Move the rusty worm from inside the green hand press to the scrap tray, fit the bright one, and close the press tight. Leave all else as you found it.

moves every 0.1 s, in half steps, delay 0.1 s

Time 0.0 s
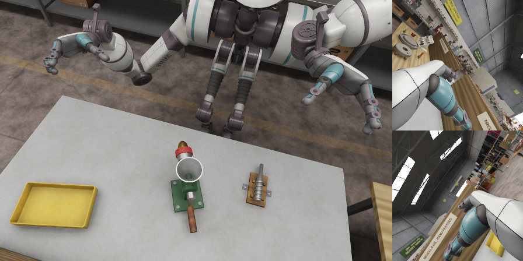C557 R423617384553487416416482450119t521486652i530630654m506630655e437732492 L589593327458509410409500542119t521513652i530370654m506370654e686554418

hold
B496498500
B484494500
B470489500
B457484500
B450481500
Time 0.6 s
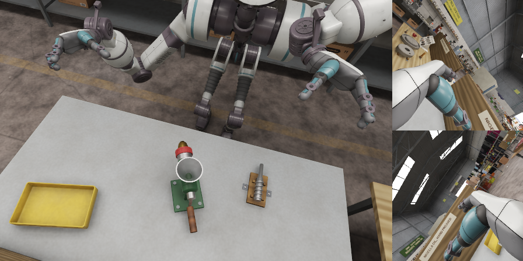C557 R423618389553487416416482449119t521486652i530630654m506630655e437732499 L589595331458509410409500542119t521513652i530370654m506370654e685554425

B448481500
B453483500
B463486500
B477491500
hold
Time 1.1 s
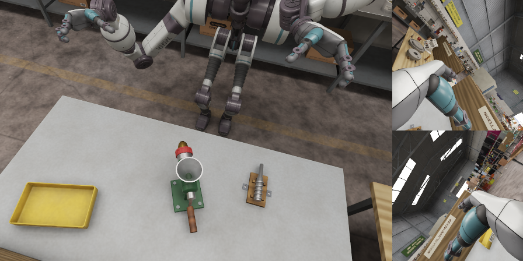C557 R421616418553487416416482450119t521486652i530630654m506630655e435732526 L587593362458508410409500542119t521514652i530370654m506370654e683554452

hold
hold
hold
hold
hold
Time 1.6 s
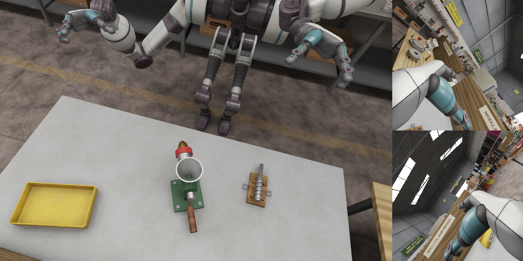C557 R421617419553487416416482450119t521486652i530630654m506630655e435732528 L587594362458509410409500542119t521514652i530370654m506370654e683554454

hold
hold
hold
hold
hold
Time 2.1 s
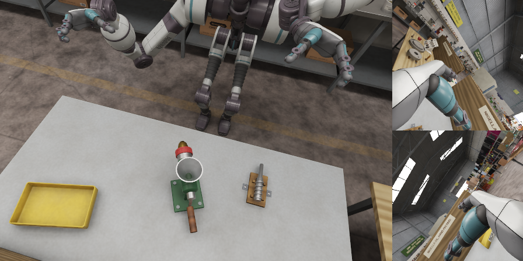C557 R421617419553487416416482450119t521486652i530630654m506630655e435732528 L587594362458509410409500542119t521514652i530370654m506370654e683554454

L502500499
L503502497502500501500
L510504497
L513506496503498503500e509502508
L517508495506498505500e508500512
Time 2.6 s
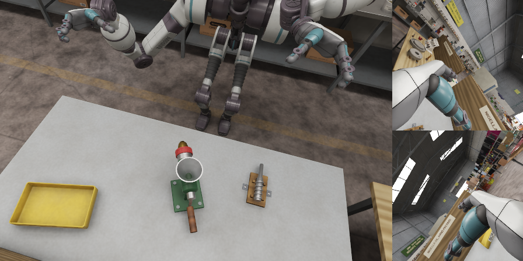C557 R421617419553487416416482450119t521486652i530630654m506630655e435732528 L588594362458510410409499542119t521514652i530370654m506370654e684555454

L519510494508498506500e512504513
L525514493509498508500e519510513
L529516491509498508500e522512517
L533516492511496509500e522512518
L535520492512496511500e525514520
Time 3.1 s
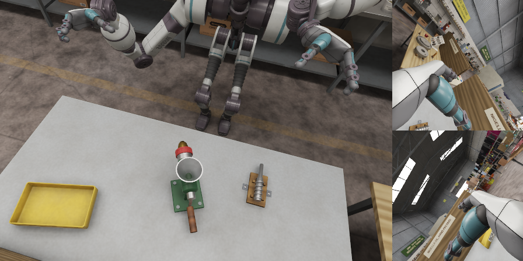C557 R421617420553487416416482450119t521486652i530630654m506630655e435732528 L594597360459513410409491540119t521514652i530370654m506370654e689557458

L537522491512498513500e528516523
L537526491515498514500e532520524
L539528492516498518500e532524524
L540532494516498520500e533526526
L538534495517498522500e535528525
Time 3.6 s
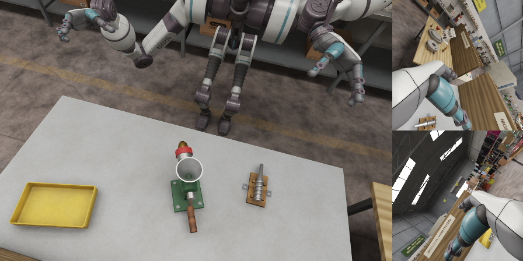C557 R421617420553487416416482450119t521486652i530630654m506630655e435732528 L605605358458519411411471535119t521514652i530370654m506370654e697562463

L536536496518498524500e535530525
L534538496518498526500e535534525
L533540499519500528500e537538525
L527540500519502530500e538542524
L523540499518502532500e536544523
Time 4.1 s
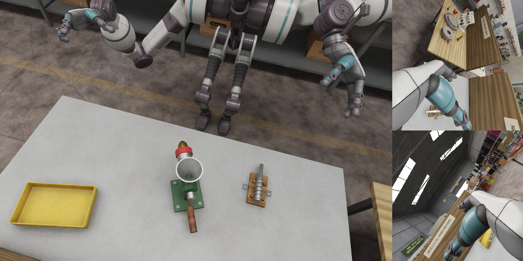C557 R421617420553487416416482450119t521486652i530630654m506630655e435732528 L614616357454522414422445528119t521514652i530370654m506370654e707572470

L517542501517502537500e535550521
L509542502518504539500e535552519
L503538503518504539500e534554515
L499536502516506541500e531558512
L492532502517506545500e532562509
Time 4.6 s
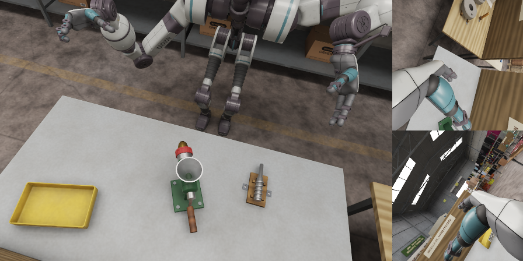C557 R421617420553487416416482450119t521486652i530630654m506630655e435732528 L616626358444517419447417519119t521514652i530370654m506370654e717586475

L486528502516506547500e528564504
L479526500514508548500e525566501
L473520500514508548500
L468514499515508550500
L466508498513508552500e517570487
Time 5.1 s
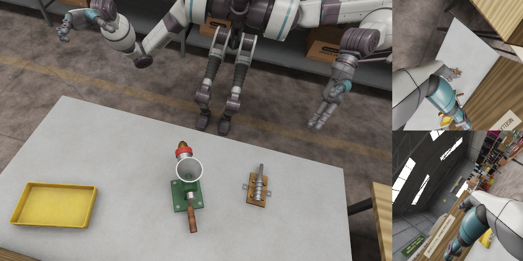C557 R421617420553487416416482450119t521486652i530630654m506630655e435732528 L610632358435500424491401508119t521514652i530370654m506370654e725604476

L463502496513508552500e513570481
L461498495513508552500e510568478
L458494492513508550500e506568471
L457490488513506550500e502566466
L457486488513506552500e497560463
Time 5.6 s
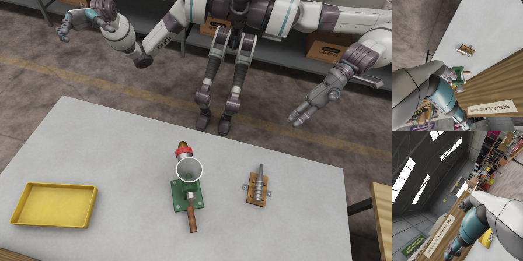C557 R421617420553487416416482450119t521486652i530630654m506630655e435732528 L600631357435479427535406496119t521514652i530370654m506370654e728622470

L456484486513506552500e494554460
L456482484512506549500e491550455
L457484481514504546500
L456486480516504545500
Re500498500 L456486478516502545500e480538446
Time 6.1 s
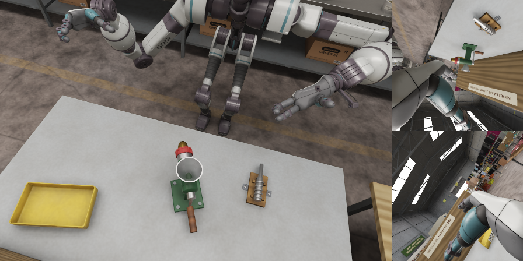C557 R421617419553487416416482450119t521486652i530630654m506630655e435732528 L588626352448460425576437481119t521514652i530370654m506370654e726637459

L455488476516502541500e474528441
L450484473519502544500e471530436
L447490468521500544500e464526429
L451498469521498536500e464516436
L454500472519498530500e468508443
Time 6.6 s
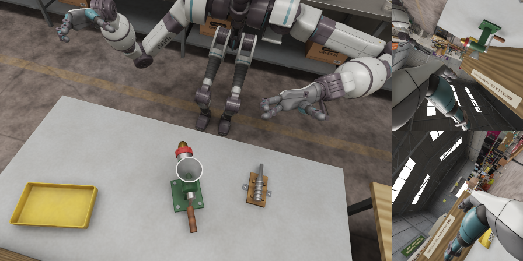C557 R421617420553487416415482450119t521486652i530630654m506630655e435732528 L578623345462456419592470473119t521514652i530370654m506370654e719645443

L457502473518498526500e465502444
L457506473519496523500e465496446
L457512473521496521500e461492447
L457514473520494517500e462488449
L459514475519492515500e460482449
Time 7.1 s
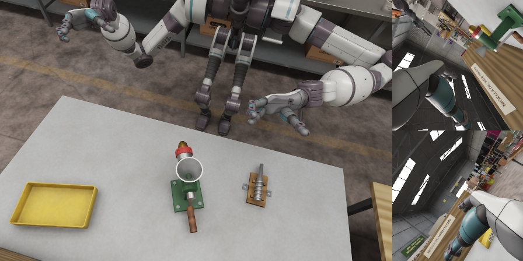C557 R421617419553487416415482450119t521486652i530630654m506630655e435732528 L566624337475464410596498473119t521514652i530370654m506370654e709646428

L460518478519492513500e465478454
L463520480517492509500e462474457
L467522479517492508500e466472462
L471520479516490506500e462468463
L473524481516490504500e465468467
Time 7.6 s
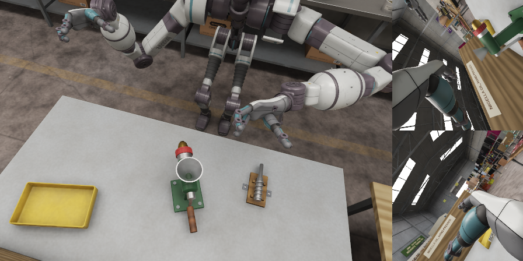C557 R421617419553487416415482450119t521486652i530630654m506630655e435732528 L556630330486479403598514483119t521514652i530370654m506370654e699640415

L476524482513490502500e468466470
L481524485513488500500e467464472
L483520486512488499500e465464475
L488518487512488499500e468462478
L492522488510488499500e471464479
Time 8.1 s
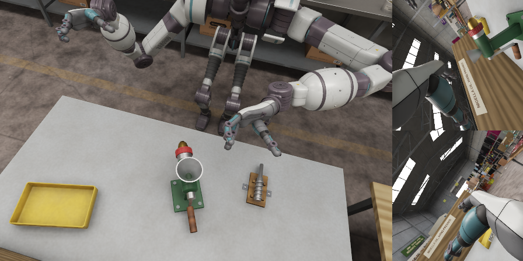C557 R421617419553487416415482450119t521486652i530630654m506630655e435732528 L551637325497490401599516495119t521514652i530370654m506370654e689631407

L494520487510488497500e470466484
L498516486507488496500e475470487
L499512490507488496500e478470488
L502516493507490496500e476468490
L502510493505490496500e479468492
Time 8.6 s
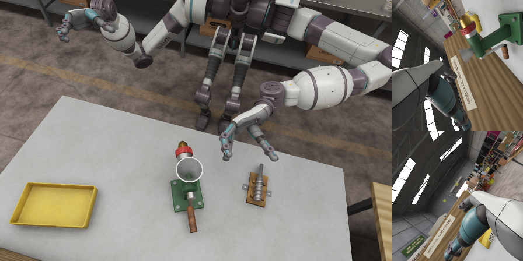C557 R421617420553487416416482450119t521486652i530630654m506630655e435732528 L550642322508497400599513507119t521514652i530370654m506370654e682622403

L504510493503490497500e486476494
L504508493503492497500e484478494
L505508494503492497500e484480494
L505504494503494497500e489482497
L505504496502496499500
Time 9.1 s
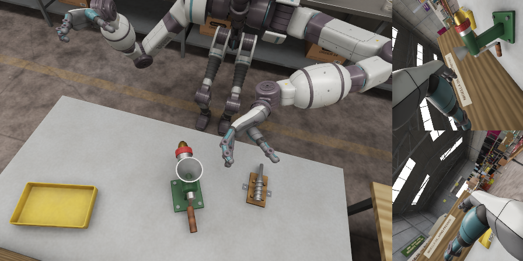C557 R421617420553487416416482450119t521486652i530630654m506630655e435732528 L552645320515499401598510515119t521514652i530370654m506370654e678616401

L503502497502496499500
Le491488498
hold
hold
L502500499500498500500
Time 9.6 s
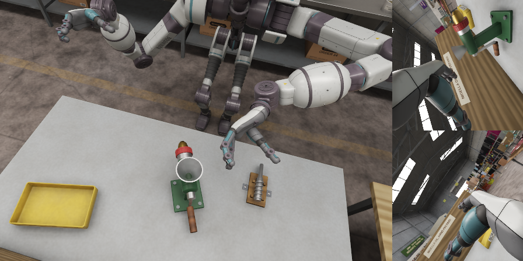C557 R421617420553487416416482450119t521486652i530630654m506630655e435732528 L552645319518500402598509517119t521514652i530370654m506370654e676613401

hold
hold
hold
R501498498
R502496493499500502500
R505494488497498503500
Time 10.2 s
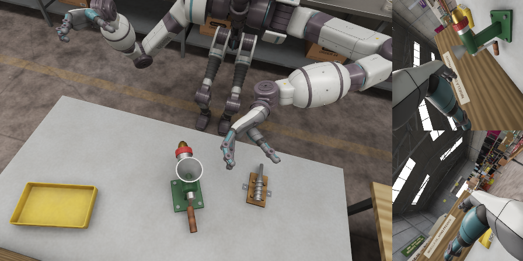C557 R421617419553487416416482450119t521486652i530630654m506630655e434732528 L553645319518500402598509518119t521514652i530370654m506370654e676613401

R507490481497498503500
R511486474495498506500
R514482469494496508500
R518478463492496509500e486486479
R521476458490496509500e484482475
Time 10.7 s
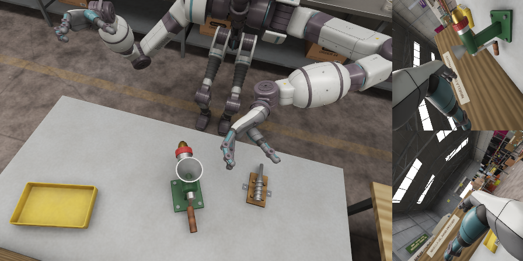C557 R423613414555486418418476448119t521486652i530630654m506630655e432730523 L553645319518500402598509518119t521514652i530370654m506370654e676613401

R524474453489496512500e485482469
R529472450489496514500e483480463
R534470446489496514500e482476460
R537468443488496514500e480472460
R541468440486496517500e479470458
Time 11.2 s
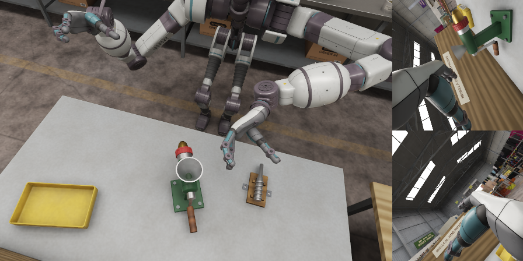C557 R432605399561485422424460448119t521486652i530630654m506630655e427724515 L553645319518500402598509518119t521514652i530370654m506370654e676613401

R544468437485496519500e479466456
R548470436485498519500e477462457
R552470435485498519500e477460457
R554472436483498522500e477456457
R557476437482500524500e477452459
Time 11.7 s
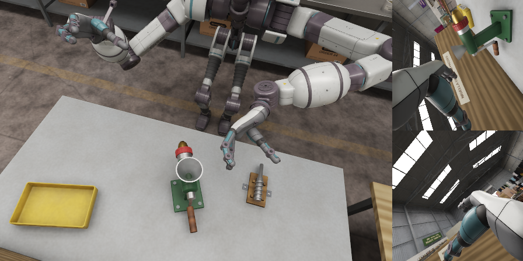C557 R445596382566486426435440453119t521486652i530630654m506630655e421714503 L553645319519500402598509518119t521514652i530370654m506370654e676613401

R558480437482502524500e478450461
R557484439483502526500
R556488442483502526500
R554494442483502526500
R551500445481504528500
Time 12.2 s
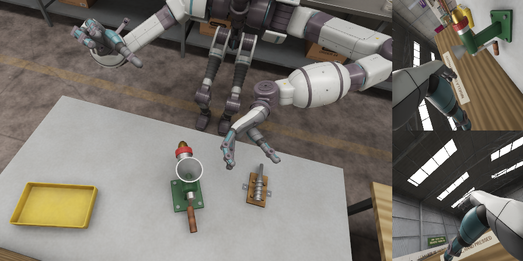C557 R460592365568490427451420466119t521486652i530630654m506630655e414700492 L553645319519500402598509518119t521514652i530370654m506370654e676613401

R546504451482506530500
R541510455482506530500
R536514458481504528500
R526520461480506531500
R519524465480506531500
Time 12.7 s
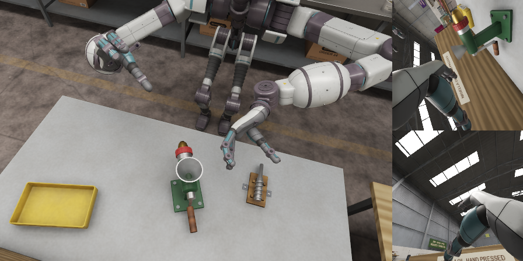C557 R472594352566495425474405484119t521486652i530630654m506630655e408683486 L553645319518500402598509518119t521514652i530370654m506370654e676613401

R512526469482506530500e480436496
R504530472482508530500e479434500
R496530478481508528500e480436504
R489532483483506528500e483438505
R481532487483506528500e484442509
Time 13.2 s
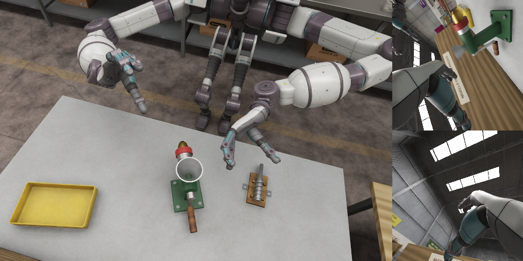C557 R473602344560498420501400503119t521486652i530630654m506630655e404667484 L553645319518500402598509518119t521514652i530370654m506370654e676613401

R476534490485506527500e486446508
R471534494485506527500e486448510
R466530498487506525500e488448510
R463530501486504523500e489454514
R464528504488504522500e491460513
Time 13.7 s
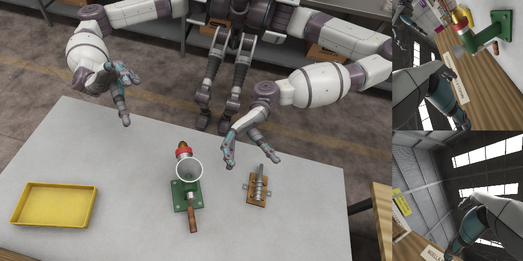C557 R465611342556499417525405518119t521486652i530630654m506630655e400654487 L553645319518500402598509518119t521514652i530370654m506370654e676613401

R462528505490504522500e492464515
R461524508489504520500e493468512
R461524509491504517500e493470512
R464520511492502515500e494472514
R467518510492502515500e496476514
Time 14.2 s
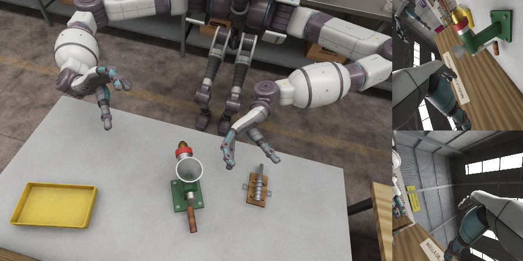C557 R455618344552500415543414526119t521486652i530630654m506630655e398645491 L553645319518500402598509518119t521514652i530370654m506370654e676613401

R471516509493502512500e497480509
R473512508495502510500e497482509
R478512509497502509500e497488509
R481506508498500507500e498490507
R487506504499500504500e499492504
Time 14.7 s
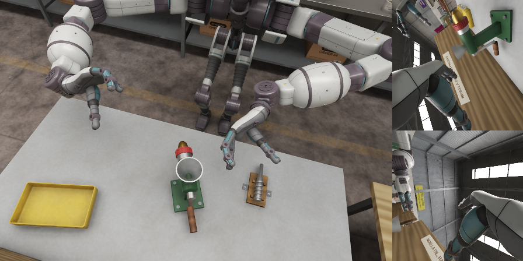C557 R448621347551500414552420531119t521486652i530630654m506630655e397640494 L553645319518500402598509518119t521514652i530370654m506370654e676613401

R492504502499500502500e500496500
hold
hold
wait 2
R511496503503496495500t500502501i500498501m500497500
R525490505509488487500t500506501i500494501m500494500
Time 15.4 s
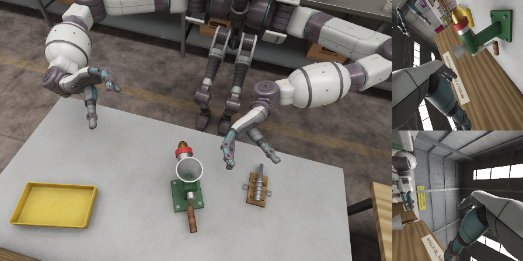C557 R446622347551500414553421531119t521486652i530630654m506630655e397639494 L553645319518500402598509518119t521514652i530370654m506370654e676613401

R542482508515476475500t500509501i500491501m500491500
R558472512521466465500i500490500m500489500
R572468516527458457500t500506500i500496500m500495500
R575464520531450451500t500505500i500496500m500495500e514504462
R569464523531446449500t500510501i500495501e517506458
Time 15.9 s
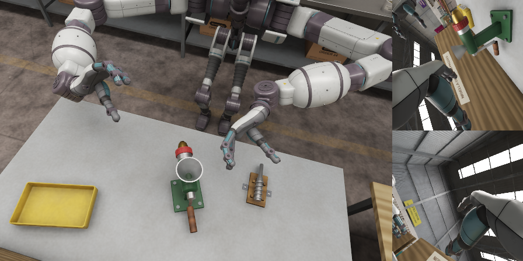C557 R459616351570497429523406527102t521496653i530618655m506619654e399640489 L553645319518500402598509518119t521514652i530370654m506370654e676613401

R562462525529444450500t500502500i500499500m500499500e517512459
R550464529529442452500i500500499m500499500e517514459
R541466527528440454500i500501499e516516464
R533466528526440455500e518518461
R527468527526438453500e516518470
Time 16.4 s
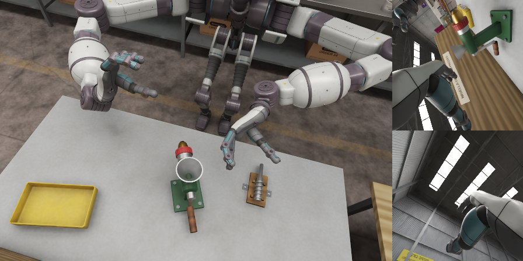C557 R475605360592474471472404496095t522500653i530616654m506617654e403642479 L553645319518500402598509518119t521514652i530370654m506370654e676613401

R518470524524438453500e518518468
R509472524522436456500
R502478520520434456500
R494480516518434455500
R489484514514434456500e519520472
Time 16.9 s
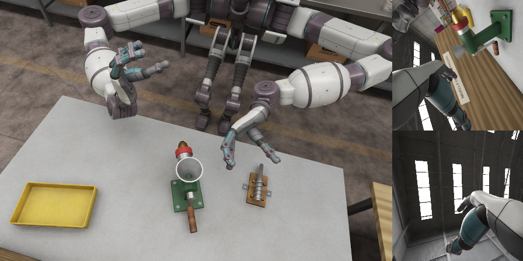C557 R479597368581442510452424457096t522500653i530616654m506616654e407648471 L553645319518500402598509518119t521514652i530370654m506370654e676613401

R484490511512434457500e516516476
R483492507510432457500e518522476
R478500502508432456500e518530478
R477506499506432457500e517528480
R474510495503434455500e516526483
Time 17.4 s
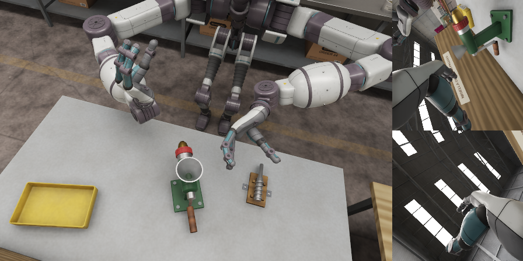C557 R471593372528414542469451419096t522500653i530616654m506616654e412654464 L553645319518500402598509518119t521514652i530370654m506370654e676613401

R475514493501434454500e514526485
R476518490499434454500
R475524487497434453500
R476530484492436452500
R482534480490438453500e517532489
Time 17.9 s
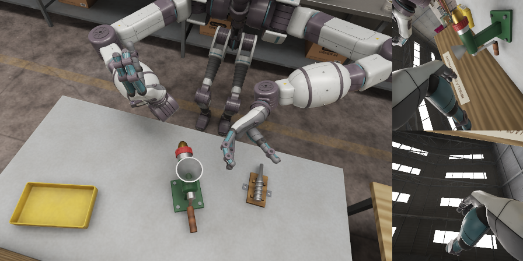C557 R462598369463416540504456410096t522500653i530616654m506616654e416662460 L553645319518500402598509518119t521514652i530370654m506370654e676613401

R484536480490440451500e514530492
R488538481487442450500e515534494
R492542479485442448500e517540495
R496542480482444447500e518542497
R498546480482448447500e518546499
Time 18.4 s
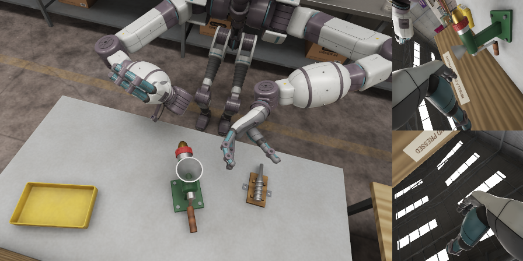C557 R456608363419444517526440424096t522500653i530616654m506616654e420672458 L553645319518500402598509518119t521514652i530370654m506370654e676613401

R505546482480450446500e520546498
R508548483477452442500e523548499
R512548484475454438500e525552501
R516546485475456438500e528556502
R519546488473458437500e530558504
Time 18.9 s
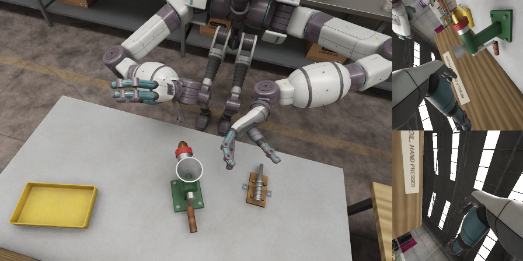C557 R456625356403498474514412454096t522500653i530616654m506616654e426685458 L553645319518500402598509518119t521514652i530370654m506370654e676613401

R522544491472462435500e535560504
R525542495472466435500e541562505
R528540496472470433500e545564503
R531538499471474431500e551566504
R532538501473476431500e557568504
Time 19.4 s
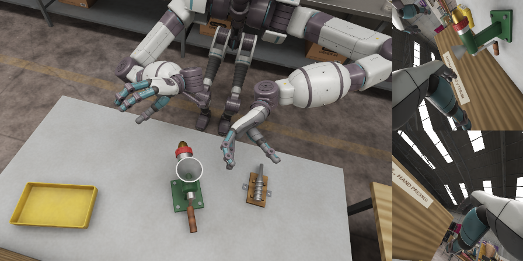C557 R463637352427536442474407474096t522500653i530616654m506616654e436701459 L553645319518500402598509518119t521514652i530370654m506370654e676613401

R534534502473480431500e566568503
R534534502473484431500e572568504
R533532505475486428500e580566503
R533532507476488428500e589566505
R536530508478492427500e595560503
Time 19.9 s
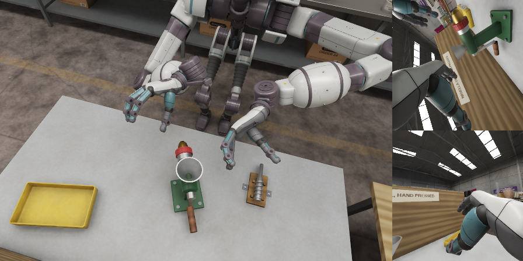C557 R475649352477552418420442486096t522500653i530616654m506616654e455720460 L553645319518500402598509518119t521514652i530370654m506370654e676613401

R536532508480496427500e568540505
R534532511480498425500e533522507
R533532511482500424500e501508510
R533534511485504423500e499506511
R533534511487506422500e503508512
